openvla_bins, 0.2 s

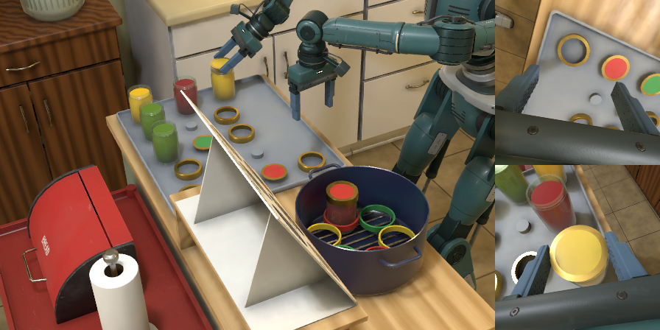R -72 -287 2095, -72 65 24, -26 -58 77, 64. L 155 -135 1773, 5 81 58, -83 36 -43, 87. Base. Camera 1141, -5 -80 -60

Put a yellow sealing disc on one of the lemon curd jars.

128 129 129 129 128 128 189 129 156 154 125 62 80 202 128 128 128
